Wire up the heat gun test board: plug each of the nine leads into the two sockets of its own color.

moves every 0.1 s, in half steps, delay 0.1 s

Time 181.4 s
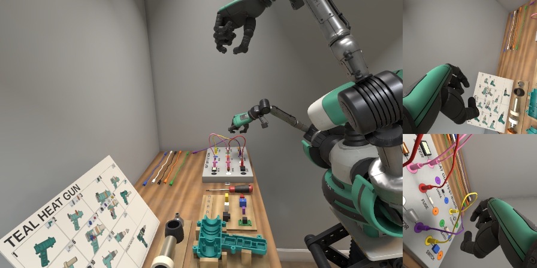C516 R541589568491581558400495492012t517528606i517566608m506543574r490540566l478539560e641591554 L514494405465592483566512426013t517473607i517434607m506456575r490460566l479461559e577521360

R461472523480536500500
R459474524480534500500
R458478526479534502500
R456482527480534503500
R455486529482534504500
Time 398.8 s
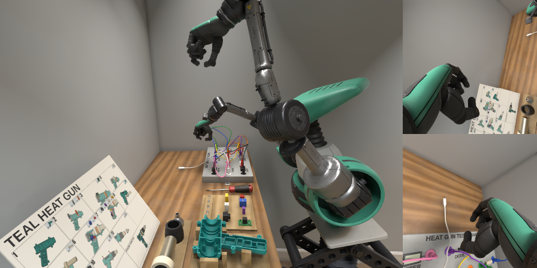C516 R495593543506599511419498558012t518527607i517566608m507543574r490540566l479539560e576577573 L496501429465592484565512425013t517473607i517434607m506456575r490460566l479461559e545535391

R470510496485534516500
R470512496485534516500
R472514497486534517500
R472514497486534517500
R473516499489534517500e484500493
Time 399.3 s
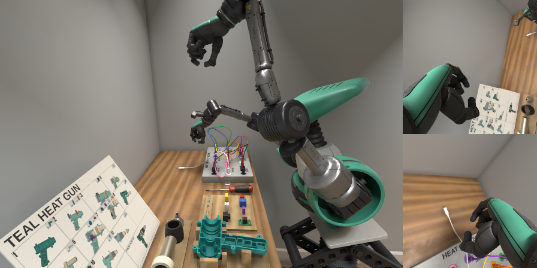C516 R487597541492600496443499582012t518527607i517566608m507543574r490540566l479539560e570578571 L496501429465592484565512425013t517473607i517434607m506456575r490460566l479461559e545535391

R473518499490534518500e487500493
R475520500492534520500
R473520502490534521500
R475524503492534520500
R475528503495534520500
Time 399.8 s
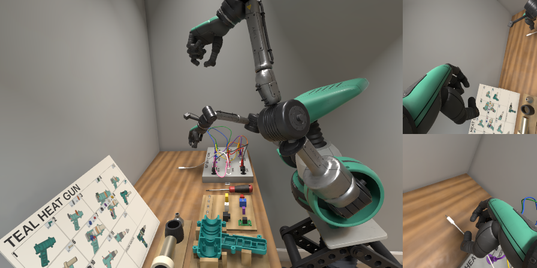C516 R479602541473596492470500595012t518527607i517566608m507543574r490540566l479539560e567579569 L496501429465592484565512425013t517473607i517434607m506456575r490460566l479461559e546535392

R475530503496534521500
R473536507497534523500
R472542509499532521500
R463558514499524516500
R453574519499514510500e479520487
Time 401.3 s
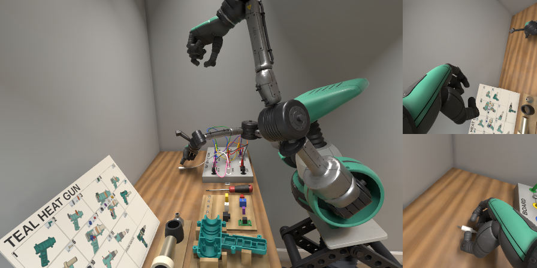C516 R465627548452588500501500600012t518527607i517566608m507543574r490540566l479539560e562589567 L496501429465592484565512425013t517473607i517434607m506456575r490460566l479461559e546535392

R502546510
R500532503
R500516500
hold
hold
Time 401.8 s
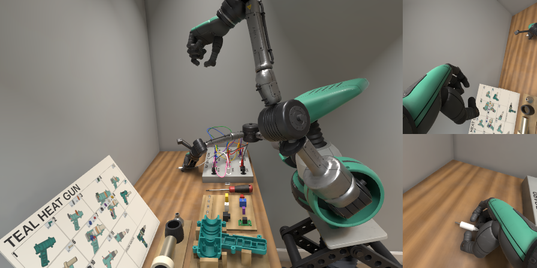C516 R465636550452588500500500600012t518527607i517566607m507543574r490540566l479539560e562592567 L496501429465592484565512425013t517473607i517434607m506456575r490460566l479461559e546535392

hold
Rt499504500i500496501
R501506499500500500500
Rt500504500i501495500
Rt500503500i501495500
Ri501495500
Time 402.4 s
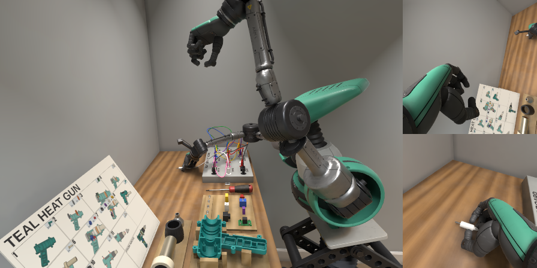C516 R465636550452588500500500600007t518531606i518562607m507543574r490540566l479539560e563592567 L496501429465592484565512425013t517473607i517434607m506456575r490460566l479461559e546535392

R499506501t499502500i500496500
Rt499503500i500496500
Rt499501500i499500500
Rt500502499i500498499r500500499l500500499
Rt500505498i501495498m500500497r500500497l500500497
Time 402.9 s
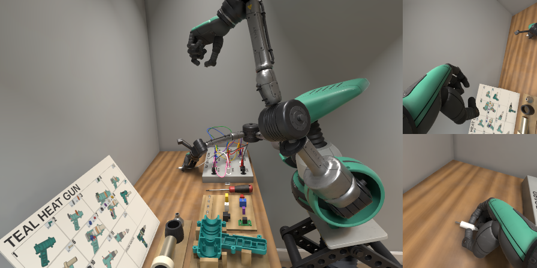C516 R465636550452588500500500600002t518533606i518558607m507543574r490540566l479539559e562592567 L496501429465592484565512425013t517473607i517434607m506456575r490460566l479461559e546535392

Rt500507497i501493497l501500497
Rm500500497r500500497
R500500500m500500497r500500497l501501498
R500494500m500500497r500500497l501500498
R500482500m500500497r500500497l500500498e500488500
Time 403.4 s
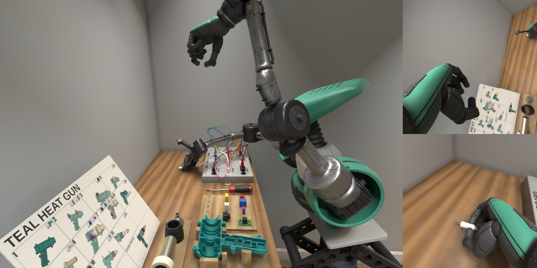C516 R465636550452588500500500600001t517535606i519557607m507544569r490540561l479540555e562592567 L496501429465592484565512425013t517473607i517434607m506456575r490460566l479461559e546535392

R500470500t501504498i501495498m500500497r500500497l500500498e499484499
R501460499t500502499i500497499m500500497l500501498e499484499
R501452499m500501498r499501498e499484499
R501458499l500501499
R500476500r500502500l500501500
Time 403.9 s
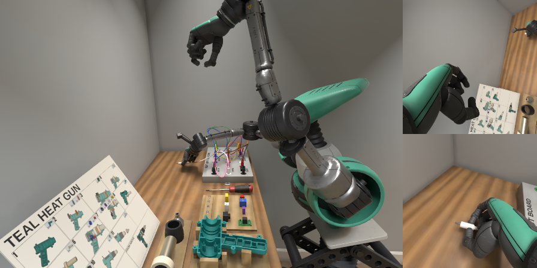C516 R465627550452588500500500600001t517535606i518557608m507544565r490541558l479540553e562588567 L496501429465592484565512425013t517473607i517434607m506456575r490460566l479461559e546535392

hold
hold
hold
R501464473500486500500
R505428446500470500500
R508410435500462500500i501496498m500500501
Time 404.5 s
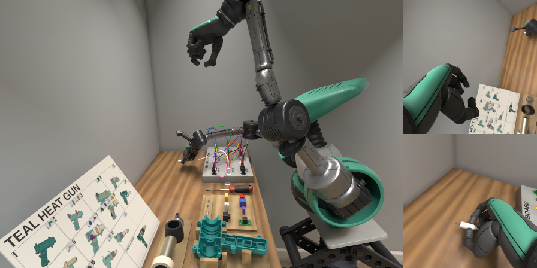C516 R465621546452588497494500600001t517534606i518557608m507545565r490542558l479541553e563586567 L496501429465592484565512425013t517473607i517434607m506456575r490460566l479461559e546535392

R509420439500460500500
R509430442500460500500e513474504
R509436445500460500500
R512438445500460500500t501502499
R515446445500460500500
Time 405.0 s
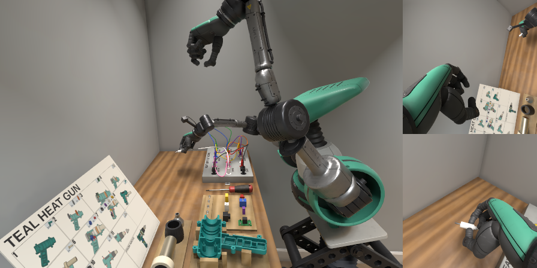C516 R467603532455588483463500593001t517534606i519557608m507545566r490542558l479541553e565581568 L496501429464592484565512425013t517473607i517434607m506456575r490460566l479461559e545535391

R516448443499460501500
R518454442499460501500
R522456443500460500500
R525458443500460500500
R526460442499460499500
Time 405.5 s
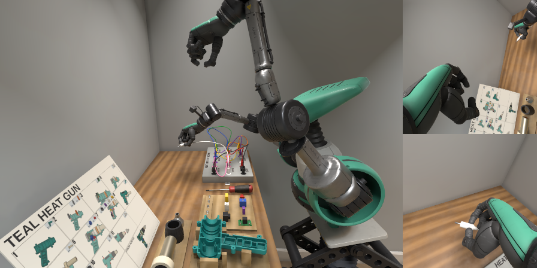C516 R472591517464588468433500574002t518534606i519557608m507545566r490542558l479541553e566578568 L496501429465592484565512425013t517473607i517434607m506456575r490460566l479461559e545535391

R528464443499460499500
R528466446500460500500e504486501
R531468449499460501500e504490501
R533470452499460501500t500503499e503494500
R536470454500460500500
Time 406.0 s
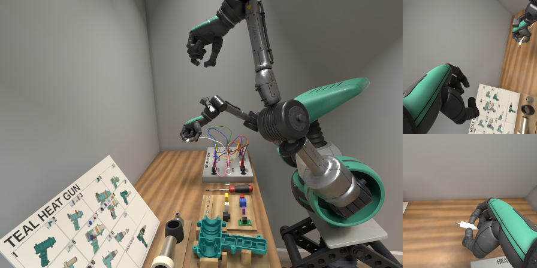C516 R480582502478588458411500546002t518534606i519557608m507545566r490542558l479541553e567576568 L496501429465592484565512425013t517473607i517434607m506456575r490460566l479461559e546535392

R538470459500460500500
R538472461499460499500
R539472469499460499500
R542474474500460500500
R544474481500460500500
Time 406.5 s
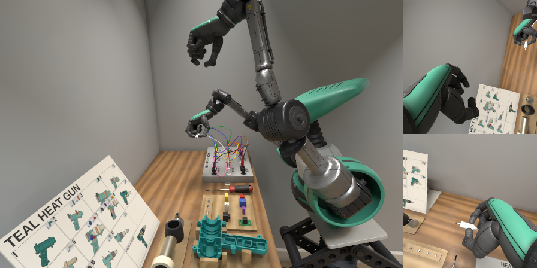C516 R491574491496588452400500509002t518534606i519557608m507545566r490542558l479541553e567576568 L496501429465592484565512425013t517473607i517434607m506456575r490460566l479461559e546535392

R544474487500460500500
R547472495499460499500
R548474502500460500500
R547474509501462501500
R547476515506462503500e507496504
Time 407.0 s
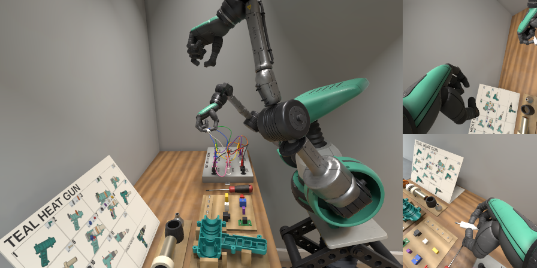C516 R502568489511588454403500478002t518534606i519557608m507545566r490542558l479541553e568576569 L496501429465592484565512425013t517473607i517434607m506456575r490460566l479461559e546535392

R548478519510462504500m500500499e510492501
R548478522514464506500
R547482524516464507500
R544484526516464510500m500500501
R544488529516466513500
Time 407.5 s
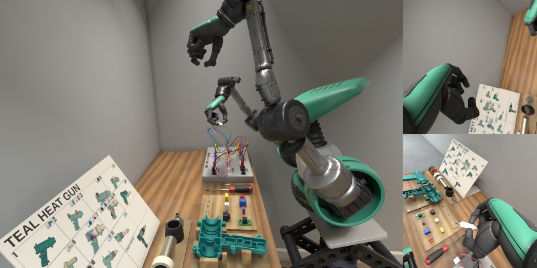C516 R516562495520593469417499445002t518534606i519557608m507545565r490542558l479541553e570575570 L496501429465592484565512425013t517473607i517434607m506456575r490460566l479461559e545535391

R544490529517468514500
R543496531516468515500
R541500529516468515500
R538504529516468518500
R537506528514468520500
